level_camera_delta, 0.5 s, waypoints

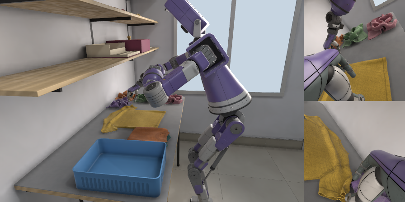R -184 508 1548, -18 98 -10, -84 -20 -50, 20, tips 15 22 124, 15 71 125, 7 44 74, -10 40 66. L 2 395 1247, 1 100 0, 23 0 -97, 27, tips 15 -18 124, 15 -76 125, 7 -44 74, -10 -40 66. Base. Camera 569, -1 32 95, 100 3 0

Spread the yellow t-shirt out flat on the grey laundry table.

R609474440507472493502t501499500i500501500m500500500r500500500 L495529444500522501499t500499500i500502500m500500500r500500499 B500500500
